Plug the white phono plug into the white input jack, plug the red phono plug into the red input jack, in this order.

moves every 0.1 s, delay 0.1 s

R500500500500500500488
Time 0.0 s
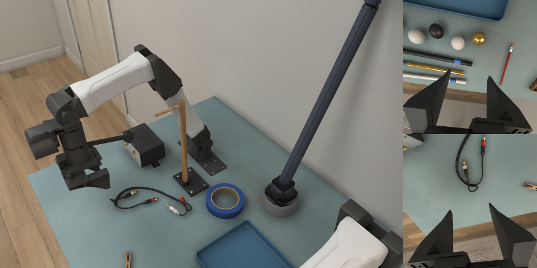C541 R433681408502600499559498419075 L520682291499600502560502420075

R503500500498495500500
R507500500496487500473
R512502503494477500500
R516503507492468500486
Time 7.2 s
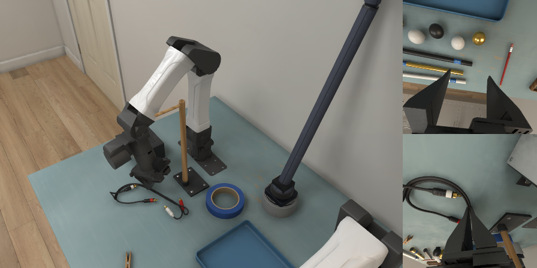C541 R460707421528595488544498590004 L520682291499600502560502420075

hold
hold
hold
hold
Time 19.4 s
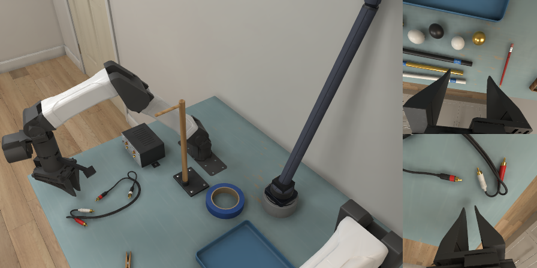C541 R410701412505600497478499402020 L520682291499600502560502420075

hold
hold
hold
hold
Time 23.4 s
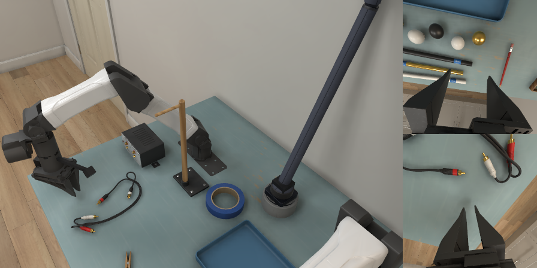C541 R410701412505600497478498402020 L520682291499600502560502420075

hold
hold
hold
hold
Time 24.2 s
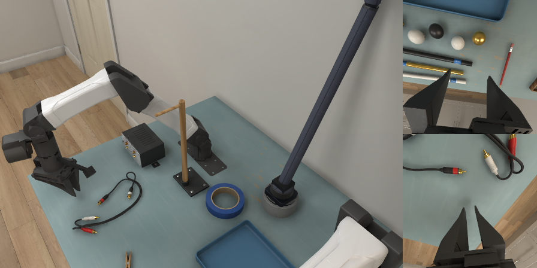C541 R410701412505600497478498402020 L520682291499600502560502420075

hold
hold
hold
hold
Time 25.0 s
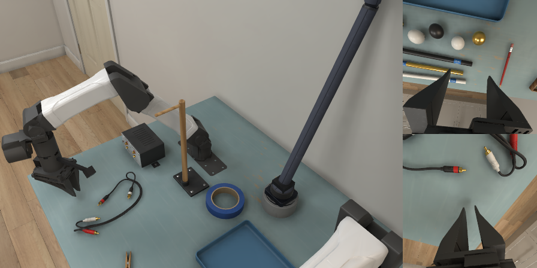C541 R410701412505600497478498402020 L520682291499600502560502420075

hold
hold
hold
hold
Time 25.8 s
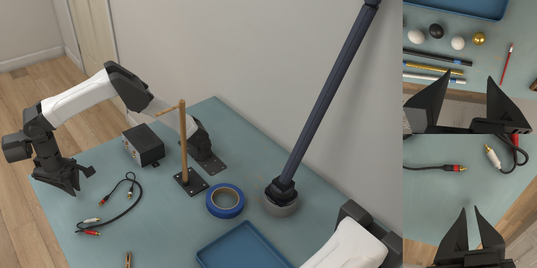C541 R410701412505600497478498402020 L520682291499600502560502420075

hold
hold
hold
hold
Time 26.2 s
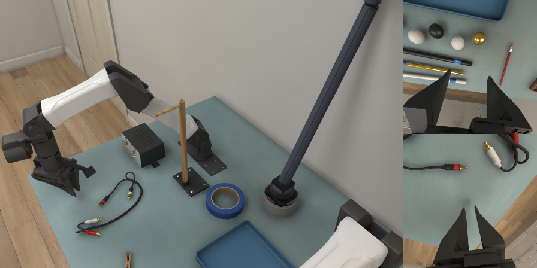C541 R410701412505600497478498402020 L520682291499600502560502420075

hold
hold
hold
hold
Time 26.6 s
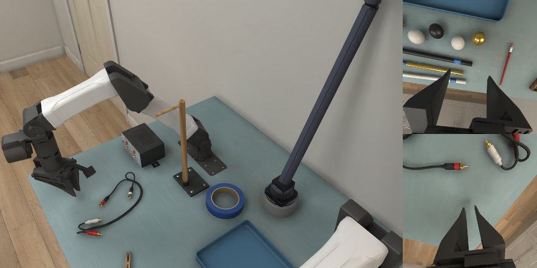C541 R410701412505600497478498402020 L520682291499600502560502420075

hold
hold
hold
hold
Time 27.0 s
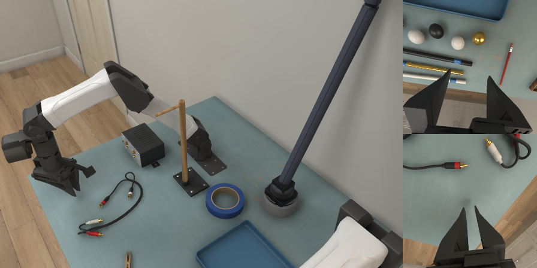C541 R410701412505600497478498402020 L520682291499600502560502420075

hold
hold
hold
hold
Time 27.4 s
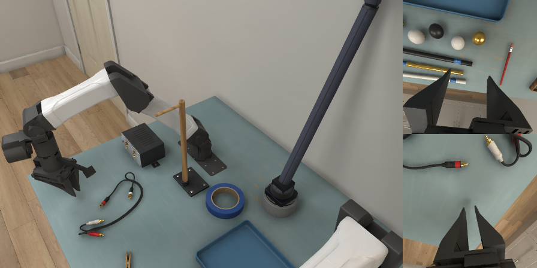C541 R410701412505600497478498402020 L520682291499600502560502420075

hold
hold
hold
hold
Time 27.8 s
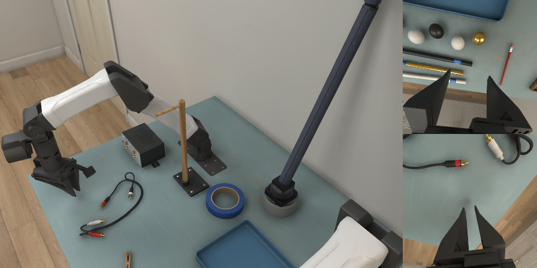C541 R410701412505600497478498402020 L520682291499600502560502420075

hold
hold
hold
hold
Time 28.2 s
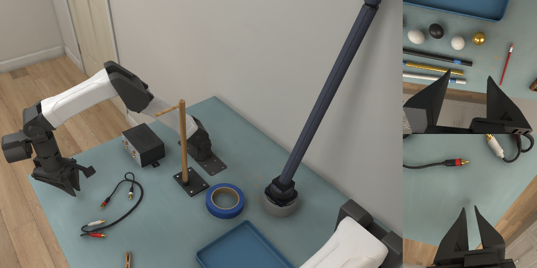C541 R410701412505600497478498402020 L520682291499600502560502420075

hold
hold
hold
hold
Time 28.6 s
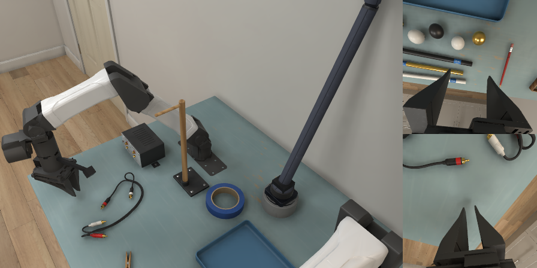C541 R410701412505600497478498402020 L520682291499600502560502420075

hold
hold
hold
hold
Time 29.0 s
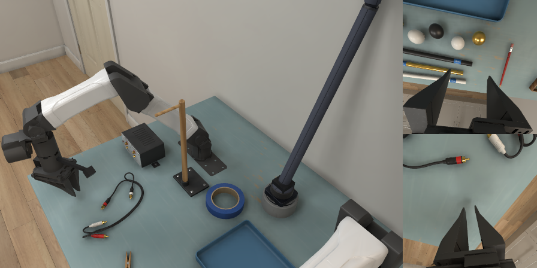C541 R410701412505600497478498402020 L520682291499600502560502420075

hold
hold
hold
hold
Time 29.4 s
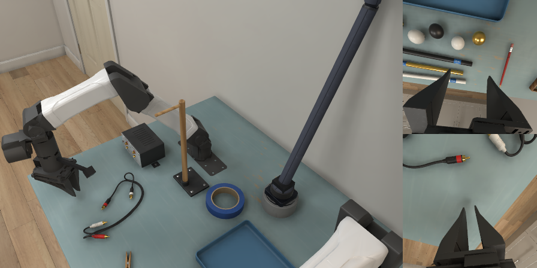C541 R410701412505600497478498402020 L520682291499600502560502420075

hold
hold
hold
hold
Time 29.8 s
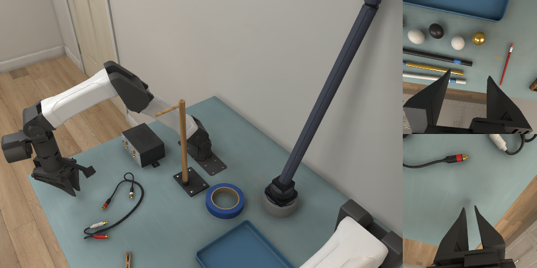C541 R410701411505600497478498402020 L520682291499600502560502420075

hold
hold
hold
hold
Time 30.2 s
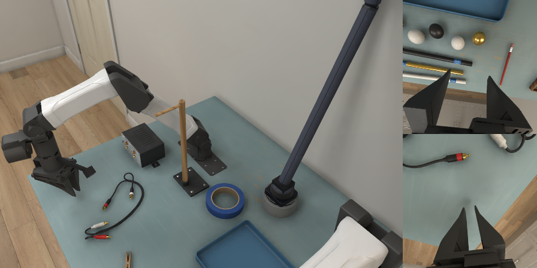C541 R410701411505600497478498402020 L520682291499600502560502420075

hold
hold
hold
hold
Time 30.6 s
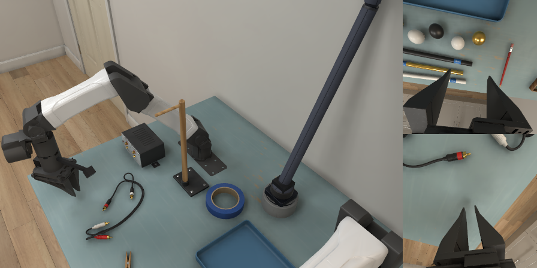C541 R410701411505600497478498402020 L520682291499600502560502420075

hold
hold
hold
hold
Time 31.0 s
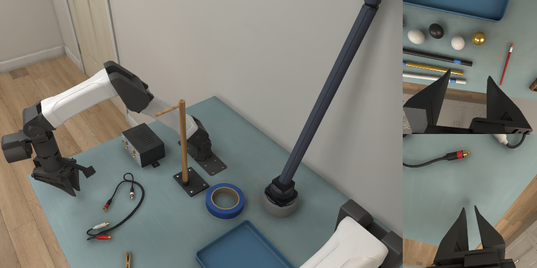C541 R410701411505600497478498402020 L520682291499600502560502420075

hold
hold
hold
hold
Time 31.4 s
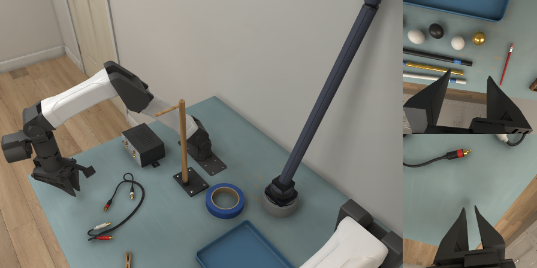C541 R410701411505600497478498402020 L520682291499600502560502420075

hold
hold
hold
hold
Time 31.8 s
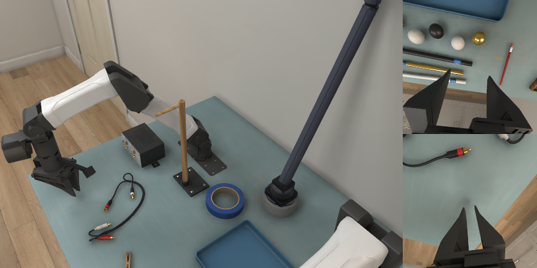C541 R410701411505600497478498402020 L520682291499600502560502420075

hold
hold
hold
hold
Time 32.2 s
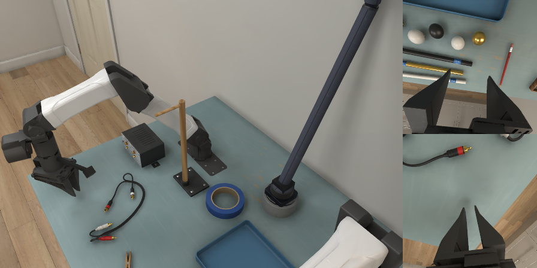C541 R410701411505600497478498403020 L520682291499600502560502420075

hold
hold
R502504498
hold
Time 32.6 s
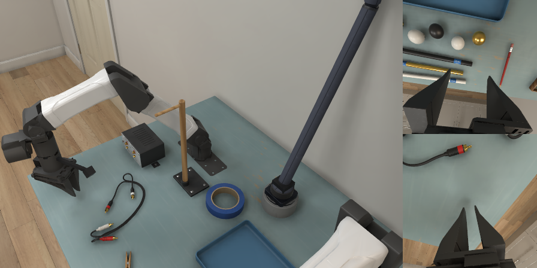C541 R410701411505600497478498403020 L520682291499600502560502420075

hold
hold
hold
hold
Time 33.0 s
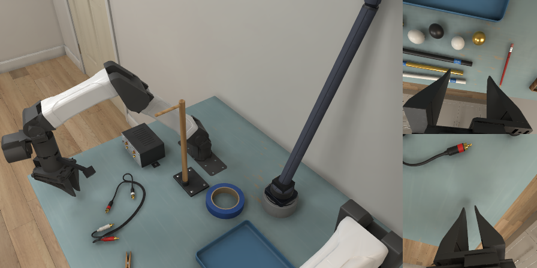C541 R410701411505600497478498403020 L520682291499600502560502420075

hold
hold
hold
hold
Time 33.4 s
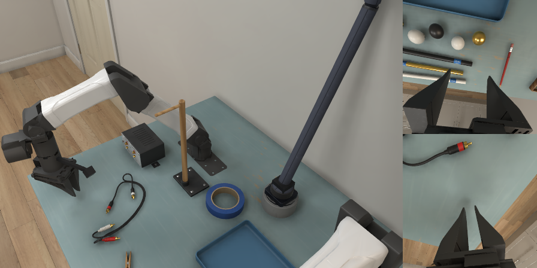C541 R410701411505600497478498403020 L520682291499600502560502420075

hold
hold
hold
hold
